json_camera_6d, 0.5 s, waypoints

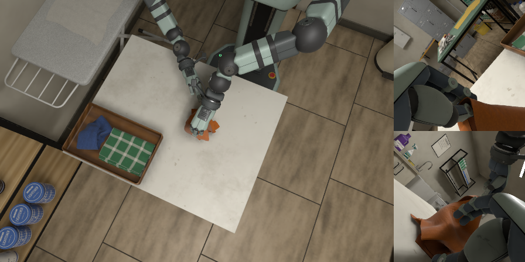R 10 -142 1088, 25 83 50, 17 47 -87, 54, tips 12 7 104, 20 73 105, 6 73 105, -8 34 56. L -5 2 947, -13 51 85, 43 -74 52, 0, tips 13 -31 105, 22 -40 105, 5 -41 107, -8 -36 47. Base. Camera 1065, -1 -27 -96
{"right": {"position": [0.010, -0.142, 1.088], "rotation": [0.954, -0.300, 0.024, 0.169, 0.466, -0.868], "gripper": 0.054, "thumb": [0.012, 0.007, 0.104], "index": [0.020, 0.073, 0.105], "middle": [0.006, 0.073, 0.105], "ring": [-0.008, 0.034, 0.056]}, "left": {"position": [-0.005, 0.002, 0.947], "rotation": [-0.891, -0.437, 0.123, 0.434, -0.739, 0.516], "gripper": 0.000, "thumb": [0.013, -0.031, 0.105], "index": [0.022, -0.040, 0.105], "middle": [0.005, -0.041, 0.107], "ring": [-0.008, -0.036, 0.047]}, "base": [0.000, 0.000, 0.000]}

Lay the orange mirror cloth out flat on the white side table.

{"right": {"position": [0.022, -0.085, 1.088], "rotation": [0.937, -0.347, 0.036, 0.202, 0.457, -0.866], "gripper": 0.053, "thumb": [0.012, 0.007, 0.104], "index": [0.020, 0.073, 0.105], "middle": [0.005, 0.073, 0.105], "ring": [-0.008, 0.034, 0.056]}, "left": {"position": [-0.005, 0.002, 0.946], "rotation": [-0.891, -0.437, 0.123, 0.433, -0.739, 0.517], "gripper": 0.000, "thumb": [0.015, -0.054, 0.095], "index": [0.017, -0.030, 0.100], "middle": [0.004, -0.028, 0.099], "ring": [-0.008, -0.036, 0.047]}, "base": [0.000, 0.000, 0.000]}
